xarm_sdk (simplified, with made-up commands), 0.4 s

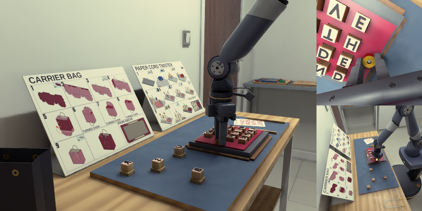R 447 -8 56, -1 0 -100, -68 74 0, 24. Base. Camera 154 784 337, 54 -82 -20, -84 -55 -1
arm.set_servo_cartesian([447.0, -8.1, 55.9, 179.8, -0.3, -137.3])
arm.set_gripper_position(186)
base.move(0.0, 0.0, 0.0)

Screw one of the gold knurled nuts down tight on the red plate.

arm.set_servo_cartesian([446.7, -7.5, 55.4, 179.8, -0.3, -138.4])
arm.set_gripper_position(302)
base.move(-0.1, 0.0, 0.0)
